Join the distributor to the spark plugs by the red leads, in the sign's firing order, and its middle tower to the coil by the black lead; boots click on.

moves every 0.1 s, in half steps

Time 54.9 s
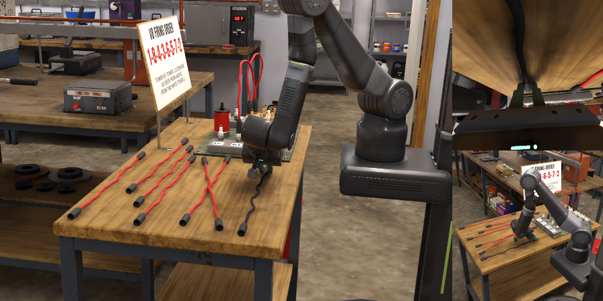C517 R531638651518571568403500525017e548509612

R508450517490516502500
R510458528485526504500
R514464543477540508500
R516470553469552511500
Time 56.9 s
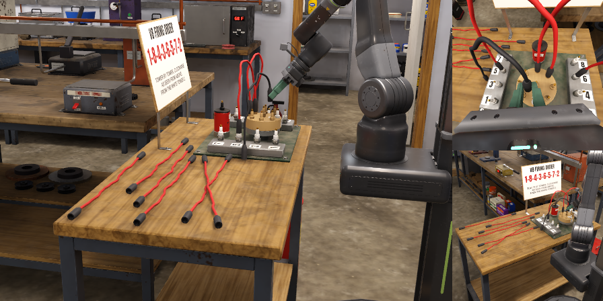C517 R538600734432573500502502600017e598480684

R477514527505508509500
R474520510
R482514501
hold
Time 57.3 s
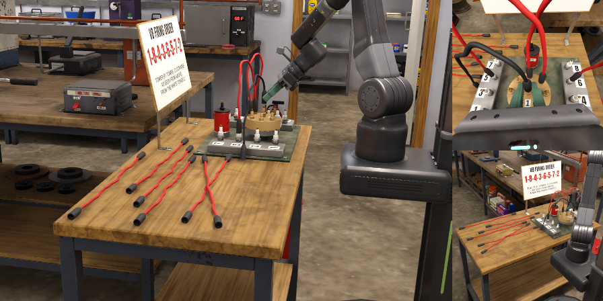C517 R533604738429571504505500600017e595482689

hold
hold
hold
hold
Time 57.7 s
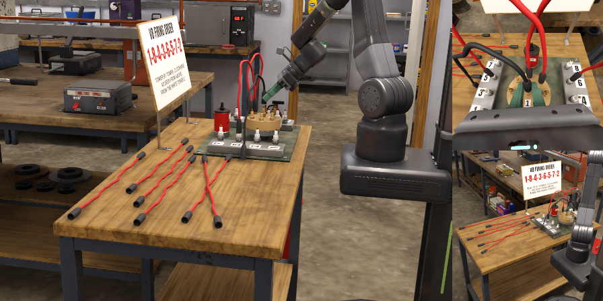C517 R533603738429570504505500600017e595482689

R500498496
R498498495
hold
hold
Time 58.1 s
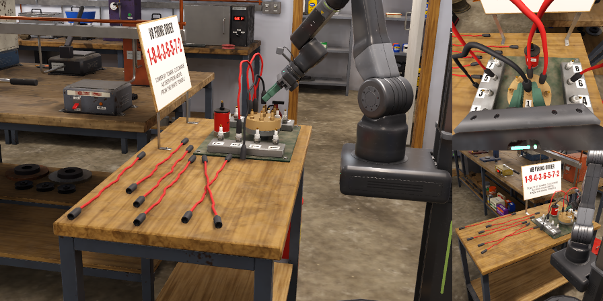C517 R533603738429571504505500600017e594482689

hold
hold
R502512496
R502526496
R501532498
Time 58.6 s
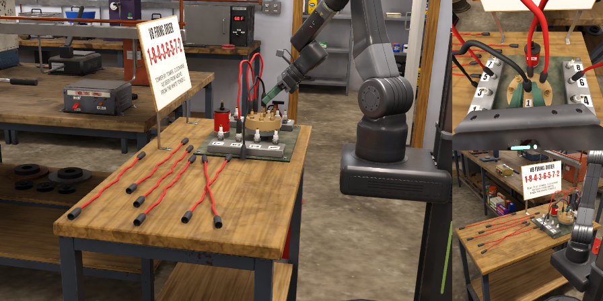C517 R533606737429570504505500600017e593483691

R501532498
R501530498
R502528496
R502524496499500497500
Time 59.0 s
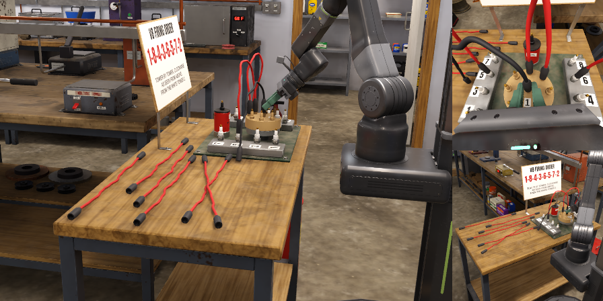C517 R533611738428569504506499600017e591486697

hold
hold
hold
hold
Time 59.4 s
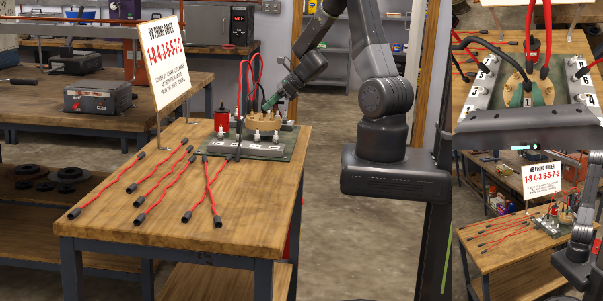C517 R533612738428569504506500600017e591486697

R502506496
R502496496
hold
R502494496
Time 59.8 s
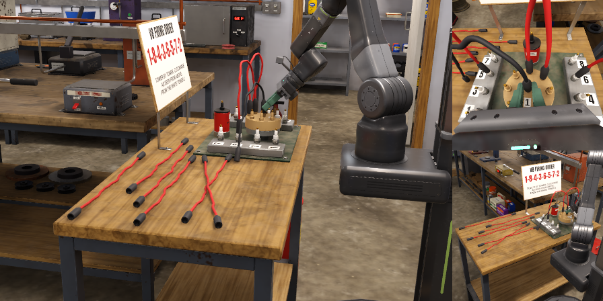C517 R533611738429571504506500600017e591486696

hold
hold
R502494496500500500512
hold
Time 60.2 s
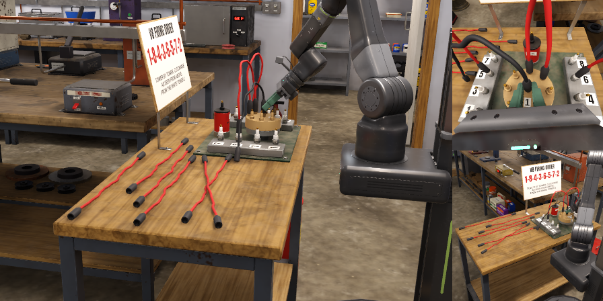C517 R533611738430571504506500600017e591485695

hold
hold
hold
hold
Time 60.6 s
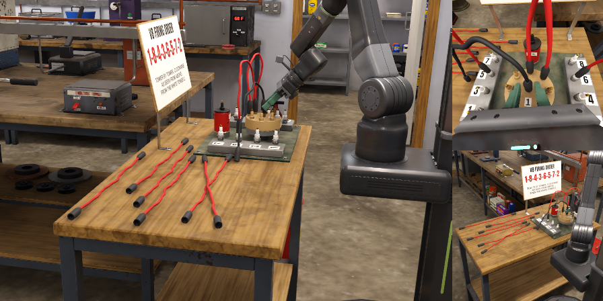C517 R533611737430571504505500600029e591485695

hold
R501500498
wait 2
R520480494498502499500
R540464489493506497500
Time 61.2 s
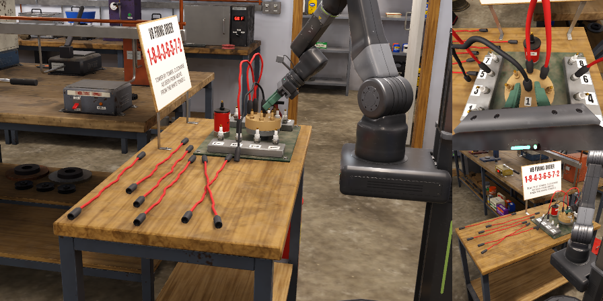C517 R535610737430571504506501600029e593484694

R546464474482514492500
R542474464471524485500
R535484454464532478500
R529492449461538474500
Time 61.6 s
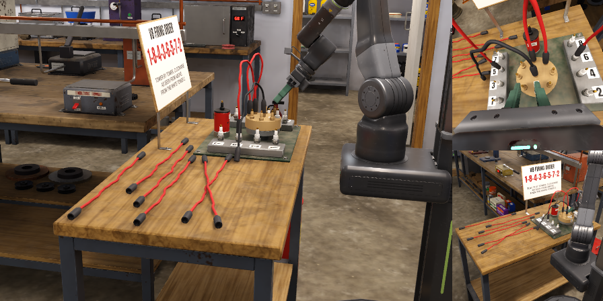C517 R544603730438578500524519595029e599479681

R517498446462542473500
R504500445463540469500
R489504439465536465500
R479508432468534462500
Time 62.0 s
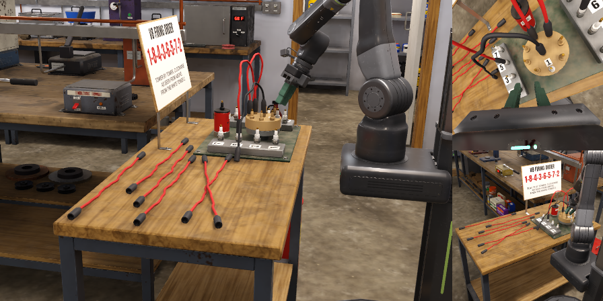C517 R545604718457590492556533576029e599477672

R471512422473532458500
R466514418479530454500
R461516420490530452500
R460518426501532452500
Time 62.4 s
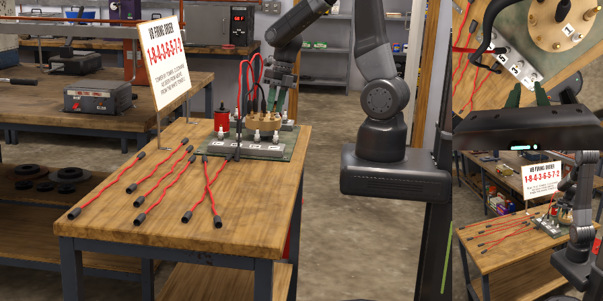C517 R539606703483597485578523558029e589478668

R457518433514538458500
R454518441524542469500
R449518447531544483500
R445520452537546496500
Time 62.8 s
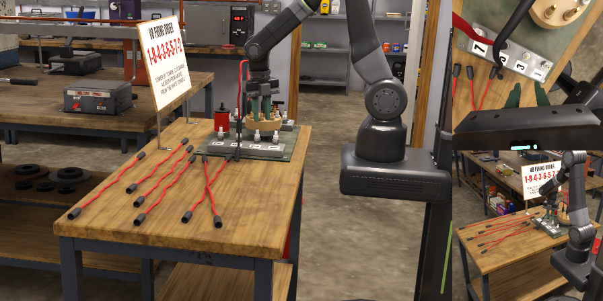C517 R528611688510600502595490529029e576482661

R438522451535546509500
R435526448533544519500
R441534450525540522500
R453542458518532523500
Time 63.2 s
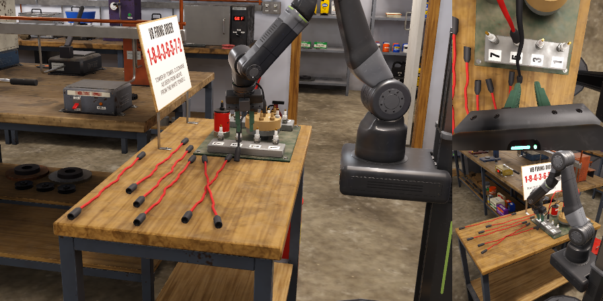C517 R514617677505597525600496495029e565487651

R470546478510518517500
R488546497502508510500
R498528506
R503508503
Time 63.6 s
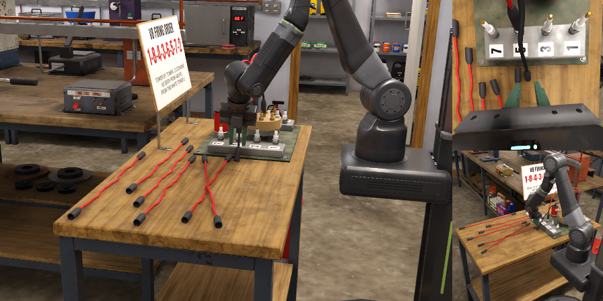C517 R509626674499596529599505487029e557492648

hold
hold
hold
hold
R501498503
